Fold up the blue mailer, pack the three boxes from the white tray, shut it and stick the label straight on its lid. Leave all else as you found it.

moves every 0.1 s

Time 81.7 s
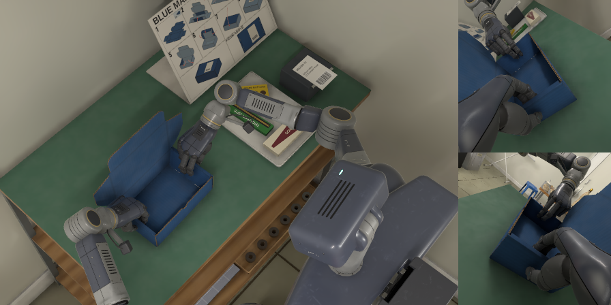C558 R491888472481595477441470426012t515539623i523565625m507566624r490541562l479540557e585847480 L455888427504600506437507422004t515457623i523438625m506438624r490457556l478458551e460854336

R500500498496500502500l501500498
Rr500500497l500500498
Rl500500498
Rr500501497l500500498
hold
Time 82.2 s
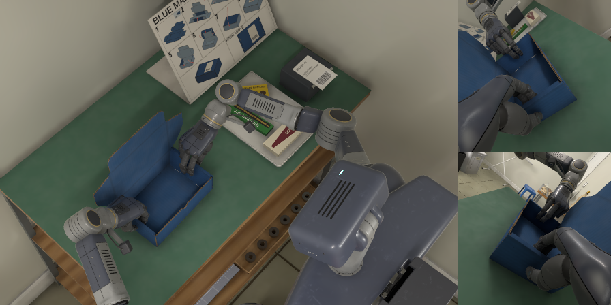C558 R491888472480595475441468426011t515539623i523565625m506565624r490542559l479540554e586848479 L455888427504600506437507422004t515457623i523438625m506438624r490457556l478458551e460854336

R499500498497500502500r500501497l500501498
R500499499493500505500
R500499499
R498499497504500496500m500492497r500500498l500501498e497491503
R498499496509501492500
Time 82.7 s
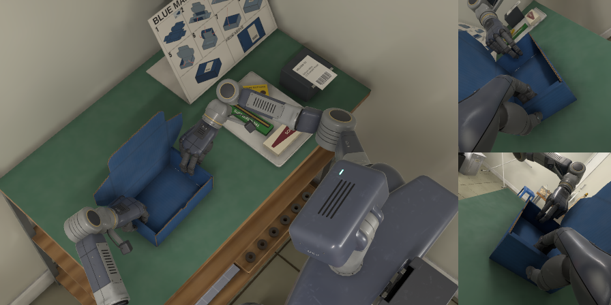C558 R491888472480595476441469425011t516539623i523565625m506565624r490543557l478542551e586848479 L455888427504600506438507422004t515457623i523438625m506438624r490457556l478458551e460854336

R498500497506501495500
Rt503529486i499489496m500490496r500500499
hold
hold
R499496498498499500500t501517493i499494498m499495498
R499493498496499502500t500502499i500499500m499500500
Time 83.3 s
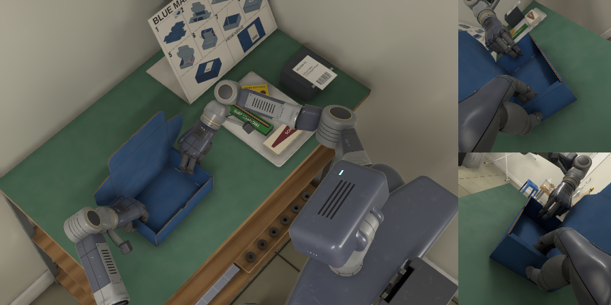C558 R491888472482596479440472425011t516539624i524564624m507564624r490543556l478542550e585846480 L455888427504600506437507422004t515457623i523438625m506438624r490457556l478458551e460854336

R498494497494500504500t500499500i500502500m500502500
R498497496492501505500t500499499i500503500m500503500
R498500496490500507500t500499499i500505500m500505500
R498502497490500508500t500494499i500508500m500508500r500499502l500499501 Lt503474486m500508497
R498503497492500506500t500488499i500509501m500509501r500497503l500499503
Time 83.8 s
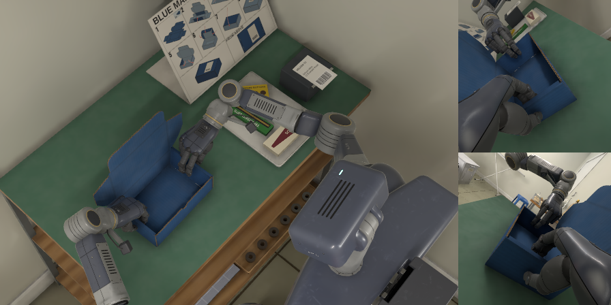C558 R490887471472590465444456430027t515528624i524570625m506570624r490543556l478542551e586852477 L455888427504600506437507422004t515457623i523438625m506438623r490457556l478458551e460854336

R498503496495500504500t500488499i500505501m500505501r500498506l501498506
Rt500489500i500501501m500501501r500499504l501499504
R500501499499500501500i500499500r500500503
Rt500500501r500500503l500500502
Rt500504501r500500504
